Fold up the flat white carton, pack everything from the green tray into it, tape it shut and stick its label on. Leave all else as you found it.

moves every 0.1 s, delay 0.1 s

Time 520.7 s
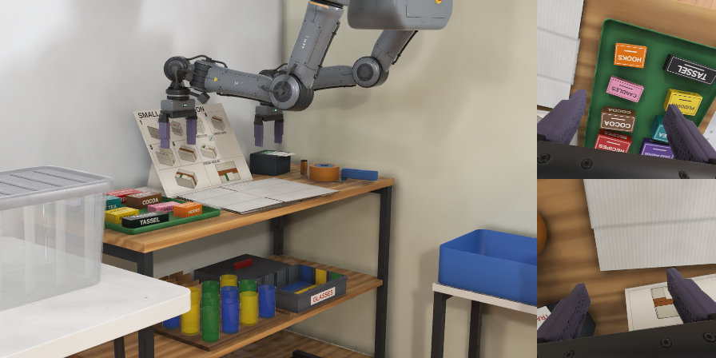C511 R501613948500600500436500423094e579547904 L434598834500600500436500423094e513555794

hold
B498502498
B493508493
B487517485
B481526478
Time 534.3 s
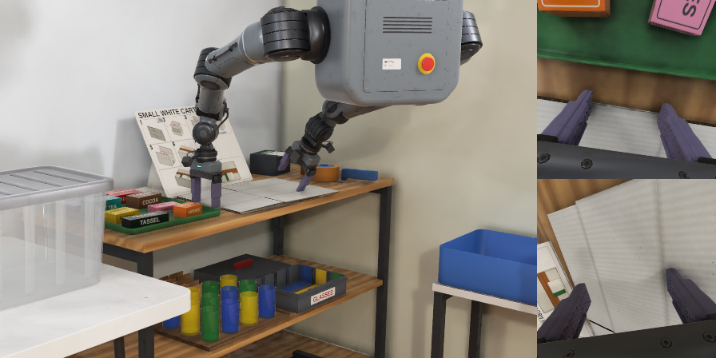C511 R518637914461583540558556441093e611555854 L453646859500600500431500572080e460540794

R517508488500493500500 L532504473500493500500
R520508486500493500500 L534504472500493499500
R514501489500495500500 L523503481500495500500
R509494490500498500460 L509503491
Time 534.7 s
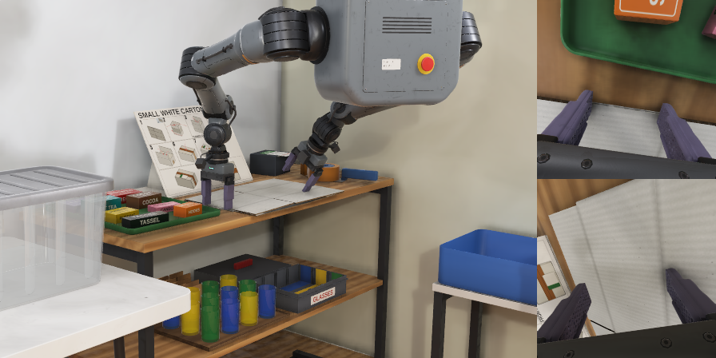C511 R524636910457582537563557447092e620554854 L464646850500600500424500565079e451540787

R515494480502499502460
R527497465504500504460
R536502454505500505460e557501487 L502505497
R536502452505500506460 L502507497
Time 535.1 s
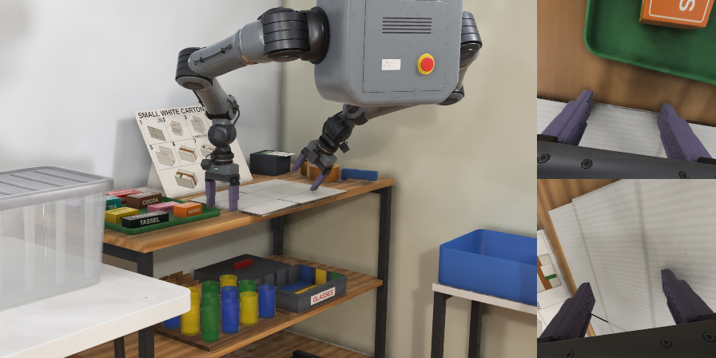C511 R532635899453579540561561450068e638555851 L465646849500600500424500565080e451540787

R535501452505500505464
R535503453505500505500
R526513465506500506500
R514525480506499506500
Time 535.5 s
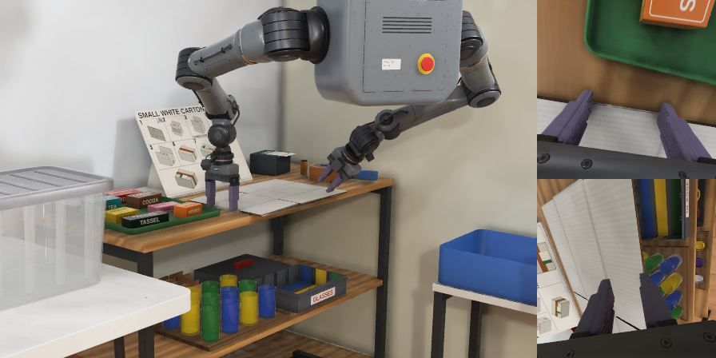C511 R547636879447572546556570455024e657556842 L465646849500600500424500565080e451540787

R504531492507499506500
R501532500507500506500
R500523501504500504500
hold
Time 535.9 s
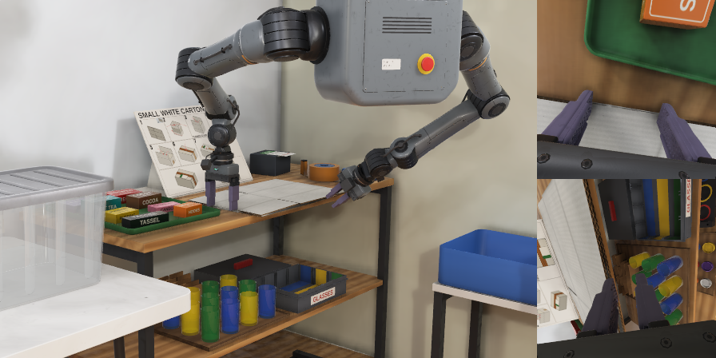C511 R549649876441563551550578462024e655564838 L465646849500600500424500565080e451540787

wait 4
R502501499
hold
hold
R502501499
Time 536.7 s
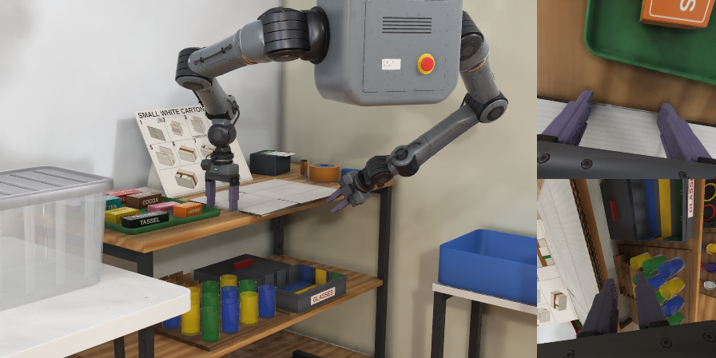C511 R549650877441562552549579463024e655564838 L465646849500600500424500565080e451540787

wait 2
R495500504e494499505
R490500509 Le502500502
R488500511
R490501508
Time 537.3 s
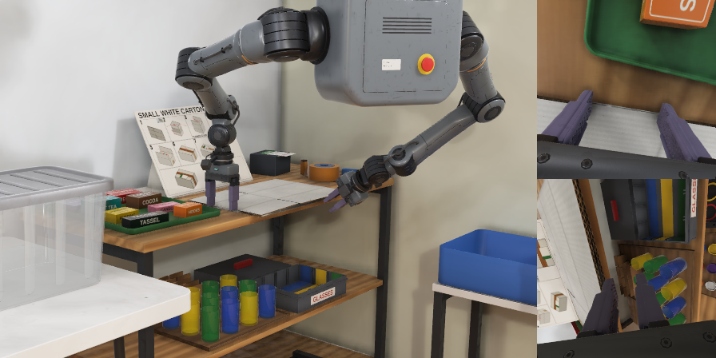C511 R546650880441562552549579463024e651565840 L465646849500600500424500565080e451540787

R494498504502499502500
R497494502505499506500
R497495502509499512500
R496497503514499518500
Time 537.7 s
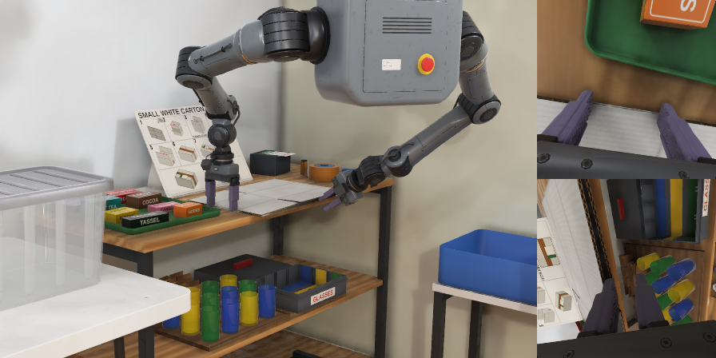C511 R543649882437555554544583467024e650567838 L465646849500600500423500564080e451540787

R496498502517500521500
R496498502518500521500
R497498503518499521500
R497499503516499519500
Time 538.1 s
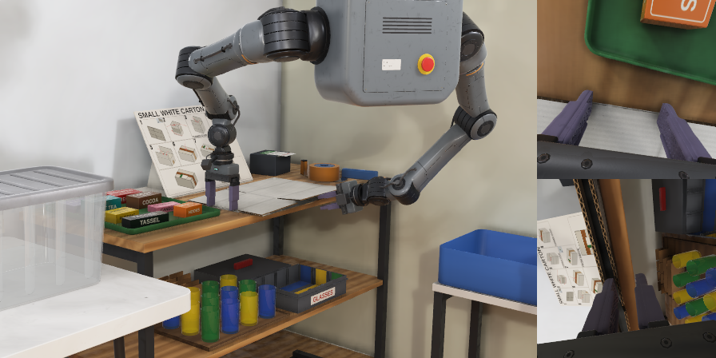C511 R541648883424518563516598491024e641581828 L465646849500600500423500564080e451540787

R496500503510500511500
R494500504
R492500508
R492500509
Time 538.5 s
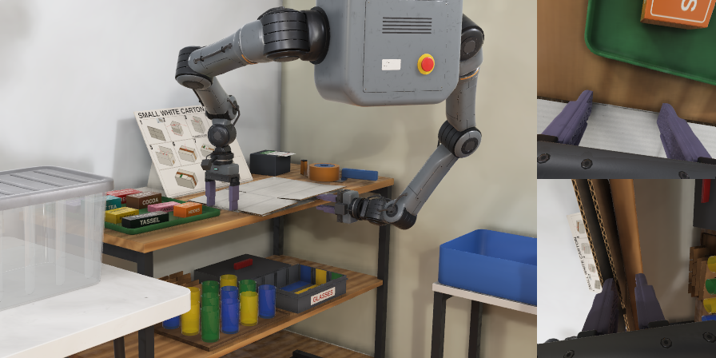C511 R539648885423500563502600503024e631588823 L465646849500600500423500564080e451540787

R497500510
R504501511
R509500513500504500500
R512500514500508500500
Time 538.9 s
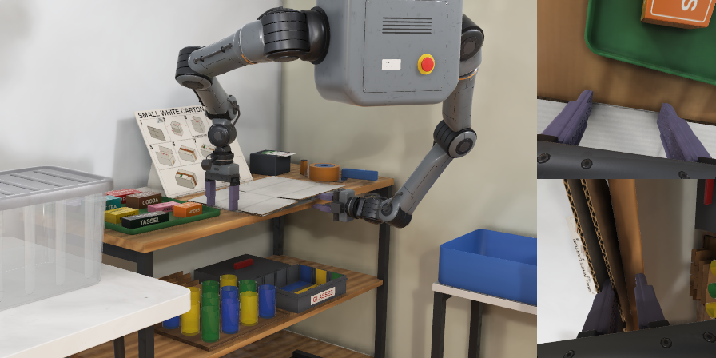C511 R538648890423500564502600503024e630588824 L465646849500600501423500564080e451540787

R512500513500511500500e496502498
R512499511500512500500e494503497
R506497508500509499500e497501499 L501507496
R500496504501505497476
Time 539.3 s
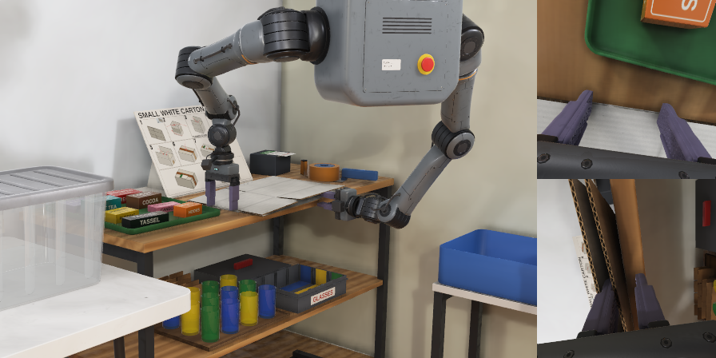C511 R542647895434500575503600502024e628588823 L465646849501600501423500564080e451540787

R498496502
hold
hold
hold
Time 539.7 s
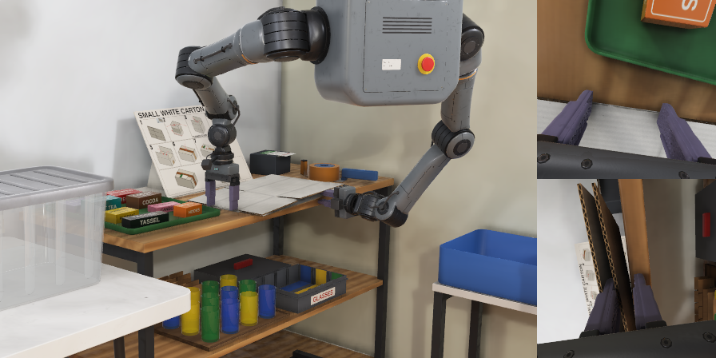C511 R542646896436501577505600503006e628588824 L465646850500600501423500563080e451540787

hold
hold
hold
R500499499501500498500 L499479494
R501498499502500497500 L497452490500501500460
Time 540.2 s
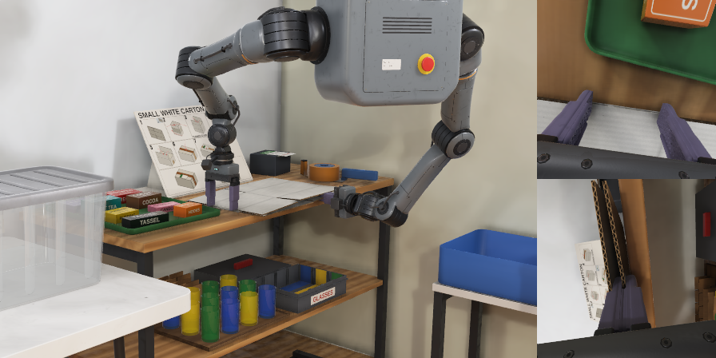C511 R542646896436500577505600504003e628588824 L465645849500600500423500564080e449538786

R501497499505500496500 L496437490505501496460
R500495499507500494500 L498438485510501492460e457470455
R500493499511500491500 L502445479516500486500e453479434
R500490500516500486500 L505451476521500481500e456491418
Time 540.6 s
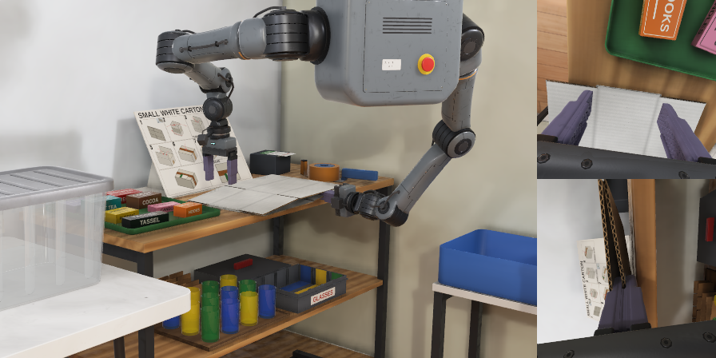C511 R542644896436498577510599511003e629587825 L465620843509599511424500564075e431526767

R501486501522500481500 L505452474523500480464e465495409
R503483503525500480500 L506451474524500480500e477497410
R503483503527500479500 L506450474524501480500e488495412
R501484501528500478500 L505449473524501480500
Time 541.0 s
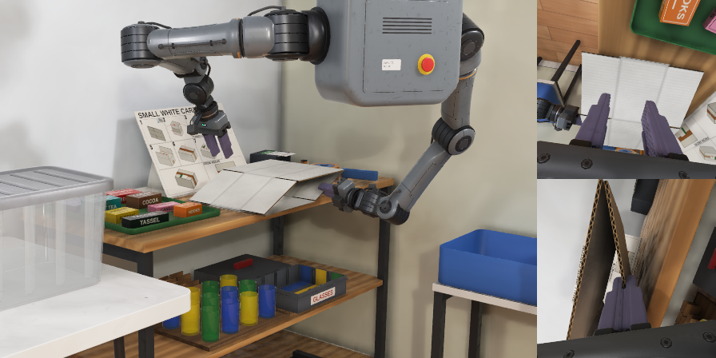C511 R543637897434490575535584541003e629585828 L467599832535583543423500564040e420524728

R499486499527500478500 L504448472524500479500
R499487498527500479500 L504451473522500481500
R498490497527500479500 L503469483514501488500
R497492497527501479500e501499501 L501488495
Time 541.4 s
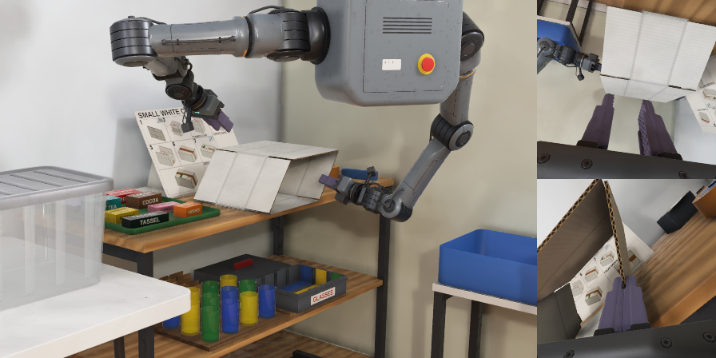C511 R542631896429483569556547569003e628582831 L469579821554553565423500564032e424521701

R496494497527501478500e503502499
R497497496528500478500e503501498
R496500494527500479500
R495503493527500479500
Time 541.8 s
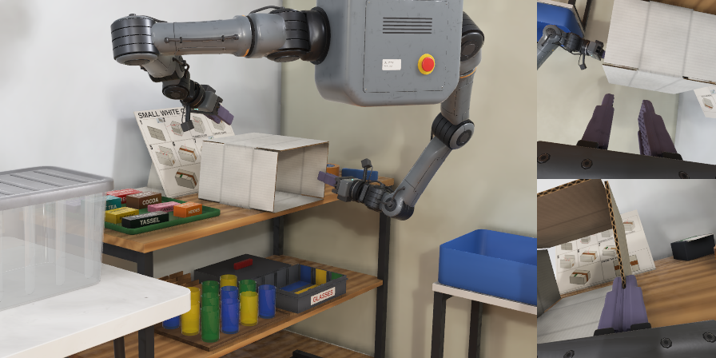C511 R541629894423479561563497578003e629582831 L469577820556550566424500565032e424521701

R494506493527500478500
R493508492526500478500e500499502
R492510490526501479500
R492513488526501479500
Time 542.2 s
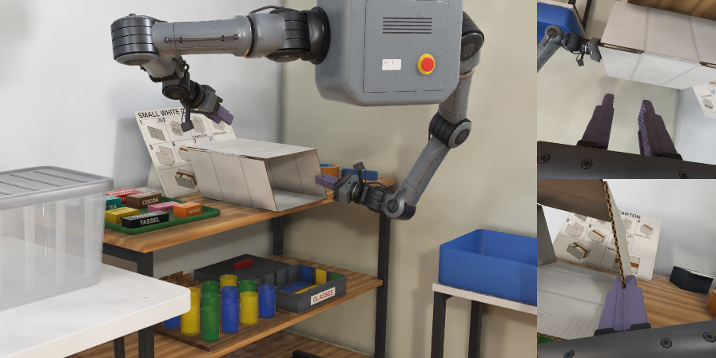C511 R538631890417482553554448566003e628582832 L469577820556550566424500565032e424521701

R491515488526500479500
R493514491522499482500
R498506497504499495500
R504499501483499509500
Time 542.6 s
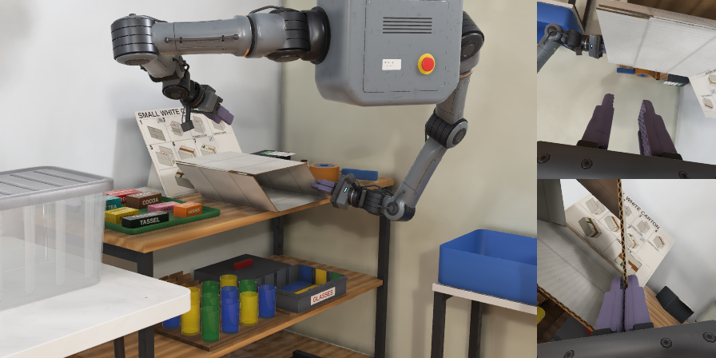C511 R535634888414485548539418543008e625582832 L469577821556550566424500565032e424521701

R508493506475499517500
R512488513474499520500
R512489516474500520500
R512492516474500520500
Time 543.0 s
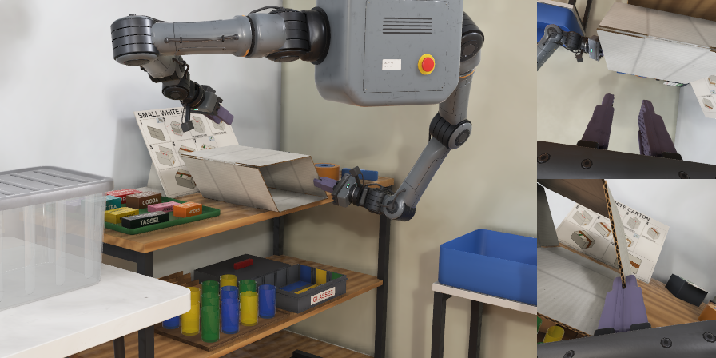C511 R538631891418481554556453568003e630582831 L469577820556550566424500565032e424521701

R513495516474500521500e504502497
R512495515475501519500e506499499
R508486509482501508500e524484511
R505475502490501497500e538468521
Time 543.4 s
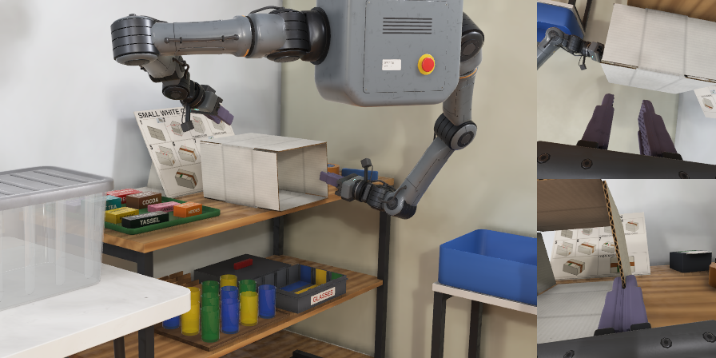C511 R543628898424482562563498578003e636580832 L469577820556550566424500565032e424521701

R503466499492500491500
R501460498491500488500
R498455499489500486500
R495450500487499484500
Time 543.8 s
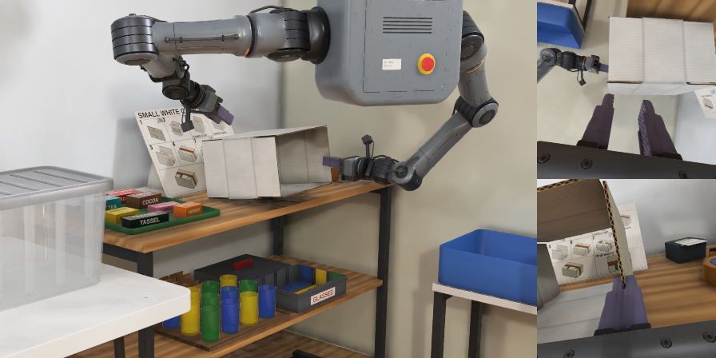C511 R544613898424503564564500576003e654559842 L469577820556550566424500565032e424521701

R493449500486499483500
R492455502486499483500
R490462503486499484500e504456513
R488467506487499484500e488454520
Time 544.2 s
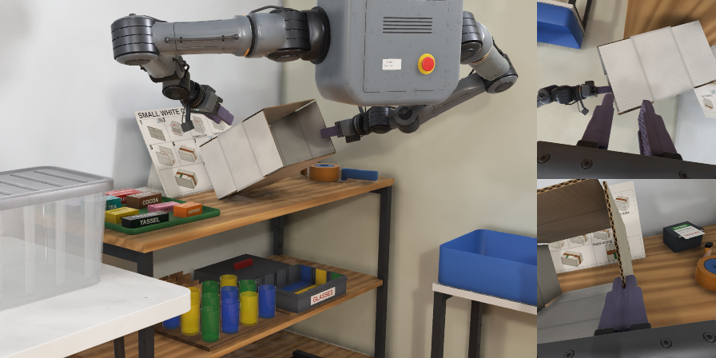C511 R542592898428536560564500577003e662537847 L469577820556550566424500565032e424521701

R487470508487499483500e474452524
R486473511486500482500e463457525
R486476513485501481500e453463525
R484481514485501480500e442468522
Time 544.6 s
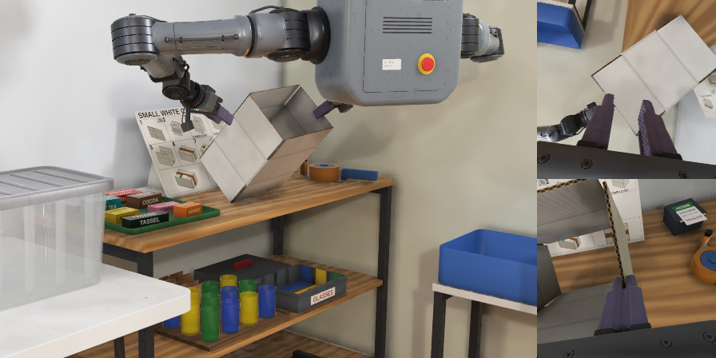C511 R536579902441565549563499577003e647518857 L469577820556550566424500565032e424521701

R482486515485501481500e435469517 L501500501501500500500
R481494514485501482500e432475511 L509503509504500497500
R483500512486501482500e430478504 L519506518507500494500
R485504512487500484500e429482498 L522506522508500493500
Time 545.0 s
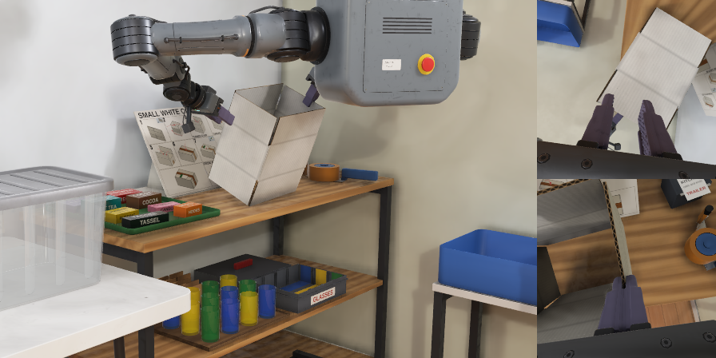C511 R528574909465588531564499577003e617506862 L472578823557546568424500565032e423523705

R486506511489500486500e431486491 L522506522508500493500
R490507508492501489500e440492488 L523505522509499493500
R493505506495501493500e455499489 L523506522509499492500
R497505504498500497500e477501494 L523506522509500492500
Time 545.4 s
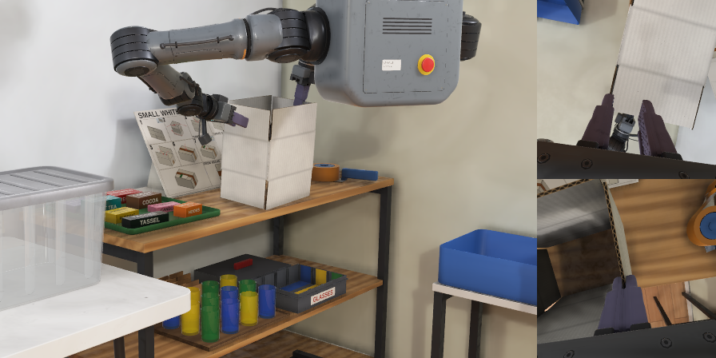C511 R523577912484597516564498577003e591502857 L482581833561530573423500564032e422530716

R499507502 L522505521508500493500
R501505501 L514504513505500496500
R501505500
hold
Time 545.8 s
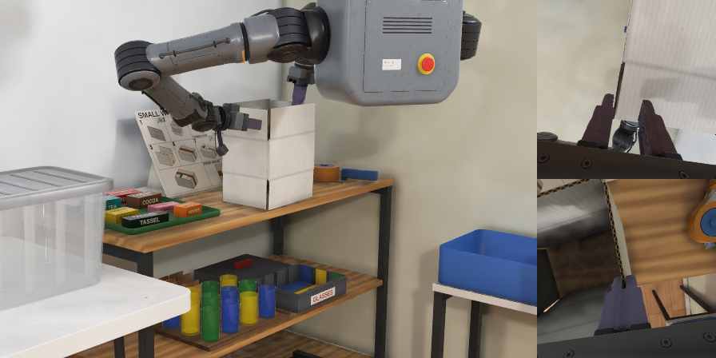C511 R523578913486598514564498577003e589503857 L489582841564518575424500565032e422536723

L500500499
L503500500500499500500
L516500505500495500500
L529500512500491500500
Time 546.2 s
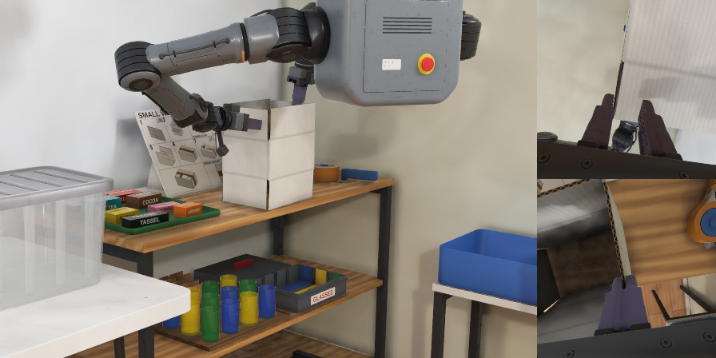C511 R522578913486598514564498577003e589503857 L490582841562518576422499563032e422537724

L528498517500493499500
L517496518500498499500e502505522
L507494520500502500500
L504494520500504501500
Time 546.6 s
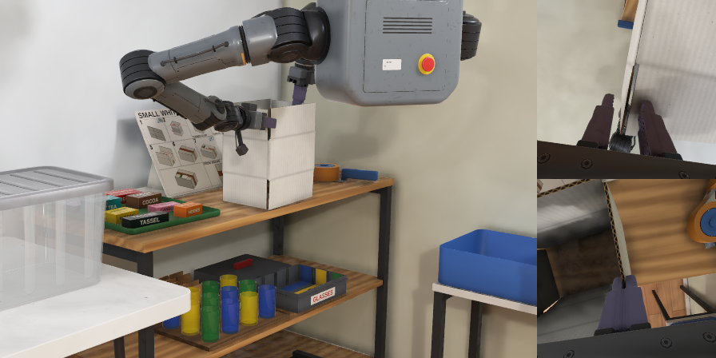C511 R523578914486598515564498577003e589503857 L500581849557517580418500558032e424540734

L504499521500505500500
L505505521500505500500
L506511519500505500500
L508515516500504500500
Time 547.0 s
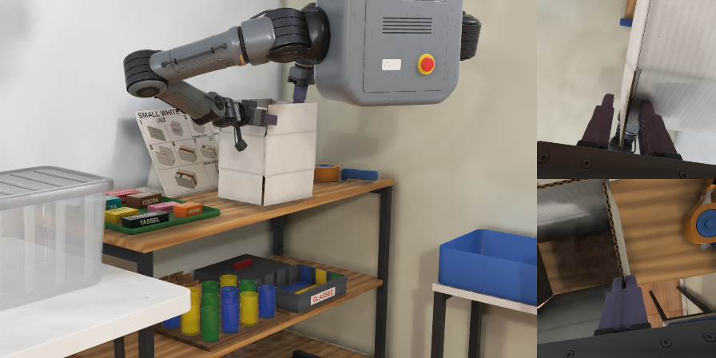C511 R523578914487598516564496577003e589502857 L501582858562518577422500563032e425542742

L509518513
L509519510500501499468
L507520506
R500505498499501500527 L505519503
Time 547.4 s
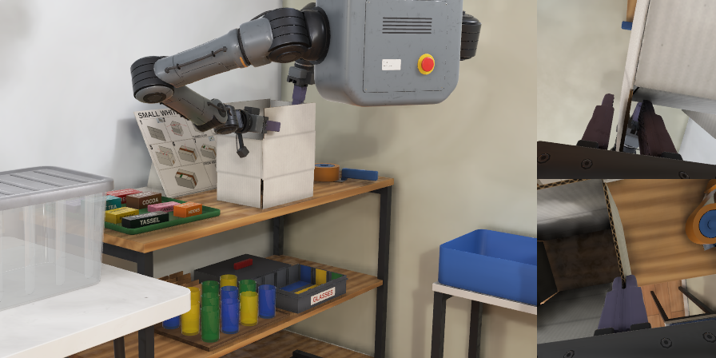C511 R522578914486598515564498577003e589503857 L504588863564517575424500565032e429547748

L503513500
hold
hold
hold
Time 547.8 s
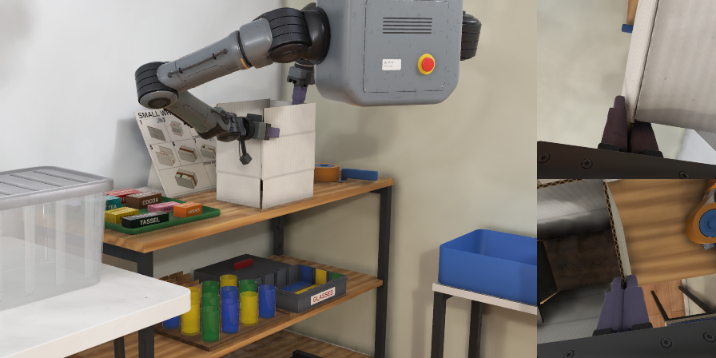C511 R522579913486598515564498577019e589503857 L505591864564516575424500565007e430548749

hold
R499500501500500501540
R488499508501500503540
R475497515503500505540 L500504498499500501500
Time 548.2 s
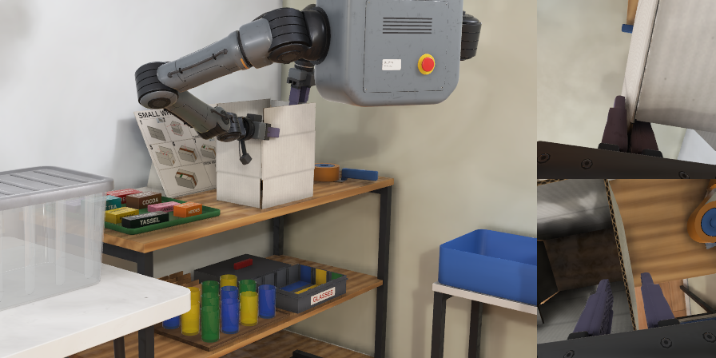C511 R522579914485598515564499577050e587504856 L505591864564516575424500565007e430548749

R463496513504500506536
R459496506503500505500
R466497495502500503500
R477498487
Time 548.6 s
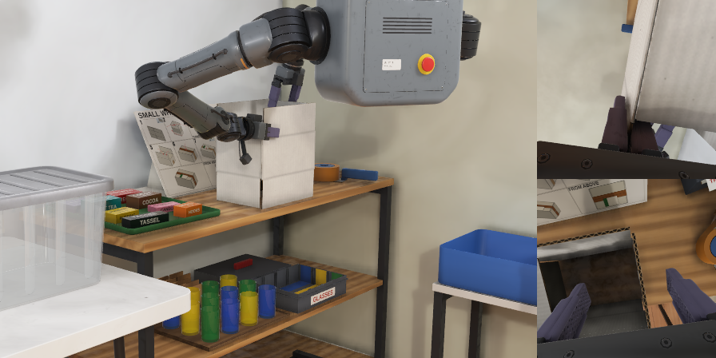C511 R506577918477596519564500577094e570508848 L505591864564516575424499565007e430548749

R486499487
R486500487
R484502485
R482505482
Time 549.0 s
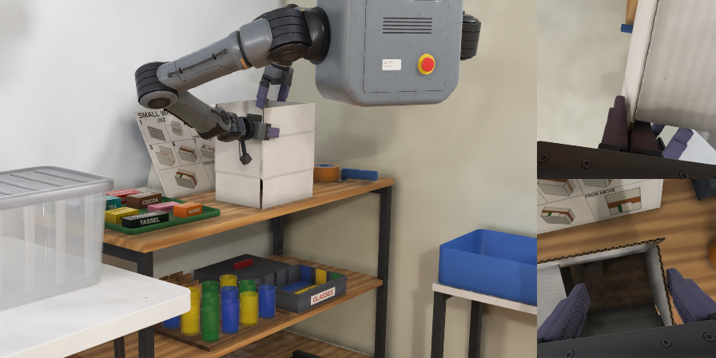C511 R499577912477595520565500576094e568507847 L505591864563516576423499564007e430549749

R482510481
R483514482
R485517483
R486521484
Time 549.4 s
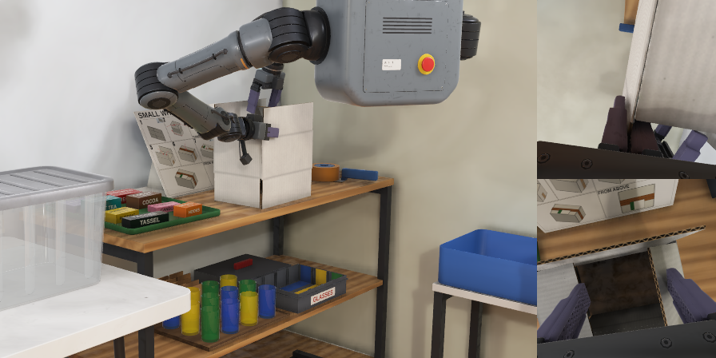C511 R492581906477595520565499576094e565510845 L504591864562516576423499563007e429549749

R489524487
R492524490 L502504497499503500519
R494523492
R496520494
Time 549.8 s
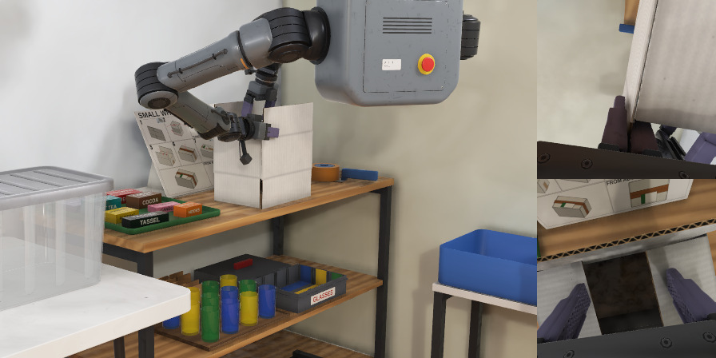C511 R488591901478595520565499576094e563515844 L504591864563516576423499564008e430548749

R498514496
hold
hold
hold
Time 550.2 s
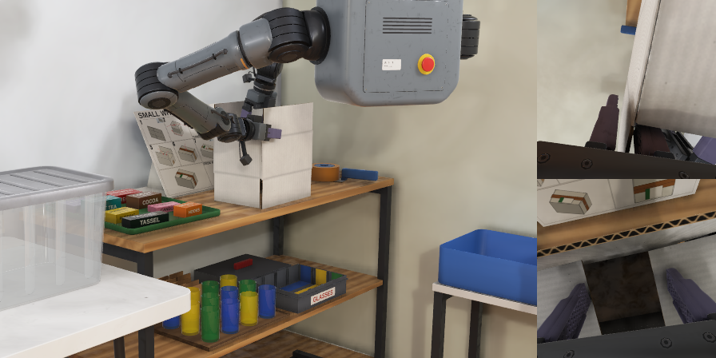C511 R487594900477595520564499576094e563516843 L505592864564517575424500565026e430549749

hold
hold
L493484494499497500500
L487469488499495500474e487480481
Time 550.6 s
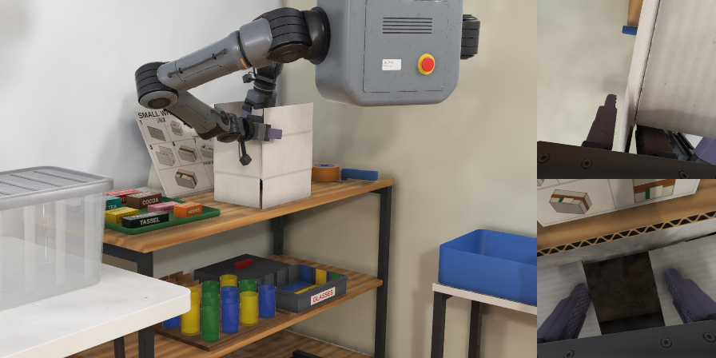C511 R487594900477595520564500576094e563516843 L504590863563517576423500564026e428547747

L484468485
L487476486
L493487491
L497496498499500499500
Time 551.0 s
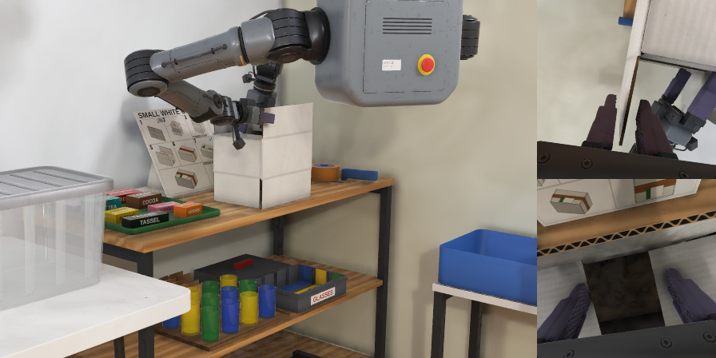C511 R487594900477595520564500577094e563516843 L498579858561518577421500562026e424540740

L496501504493500491500
L491502507487500482500
L489504508484500479500
L488505509483500479500
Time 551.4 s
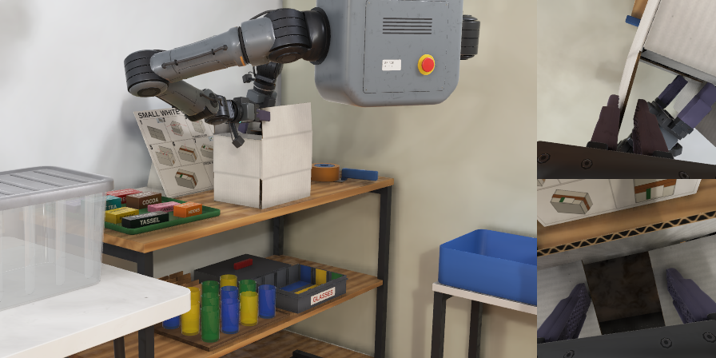C511 R487594900477595520564500576094e563516843 L495579860565516574425528560007e425541741

L487508510482500479500
L489510509482500478500e504506509
L490512508482499478500
L491513507482499479500
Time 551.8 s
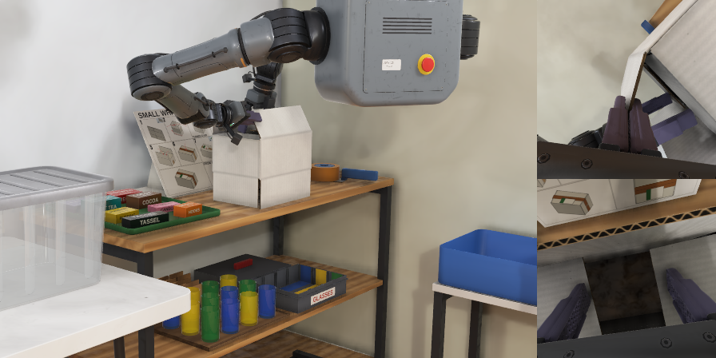C511 R487594900477595520564500577094e563516843 L490582864570513570440565548006e427544744

L492515506482500479500
L493516505482500478500
L494517504482500478500
R502498499 L496517503483500480500
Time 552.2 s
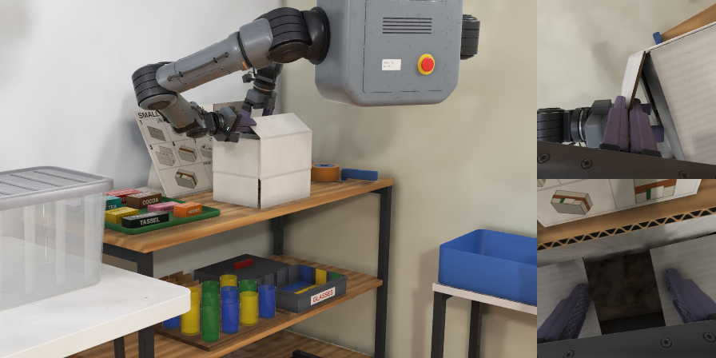C511 R487594900477595520564500576094e563516843 L487587867574507567467590527006e430551747

R505474497 L498513501489500488500
R506449496501500501460
R500442503506499507460 L501502500499500499500
R490449509510498513460
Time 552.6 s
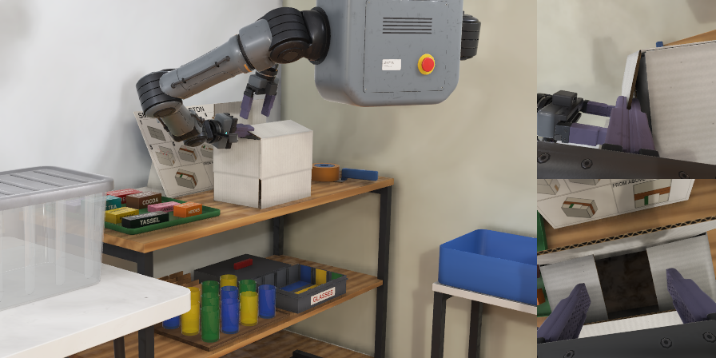C511 R488577899472593523564500577094e572506849 L486590867574505567477595519003e431554747

R479464519513498517500
R469480526514498518460
R469502526509498512460
R476518522503499504469
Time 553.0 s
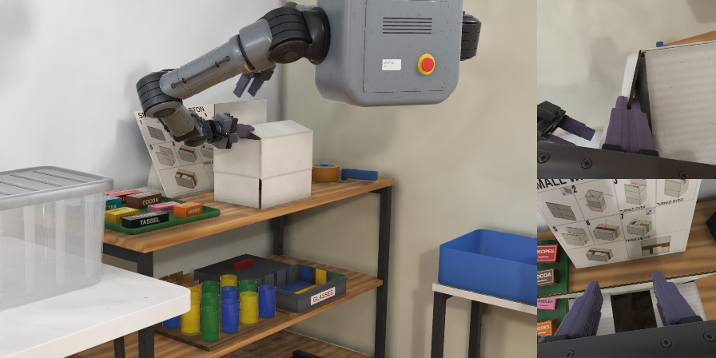C511 R476567909452580537562500579047e577506852 L486590867574505567477595519003e431554747

R491520509
R506513496
R517508489
R520507485
